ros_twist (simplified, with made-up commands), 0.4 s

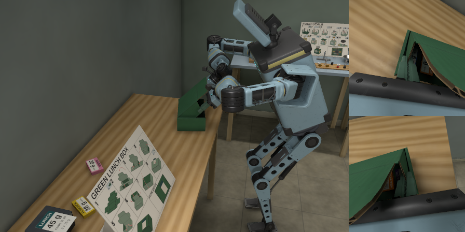R 476 -88 125, 71 0 -71, -3 -100 -4, 2. L 470 119 126, 70 1 -71, 7 -100 5, 2. Base. Camera 545 1534 904, 4 -87 -50, -100 -4 -2

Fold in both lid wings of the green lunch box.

right_twist: {linear: {x: 0.001, y: -0.001, z: 0.001}, angular: {x: -0.01, y: 0.01, z: -0.02}}
right_gripper: {position: 0.022}
left_twist: {linear: {x: 0.000, y: 0.000, z: 0.000}, angular: {x: 0.00, y: 0.00, z: 0.00}}
left_gripper: {position: 0.000}
cmd_vel: {linear: {x: 0.000, y: 0.000}, angular: {z: 0.000}}
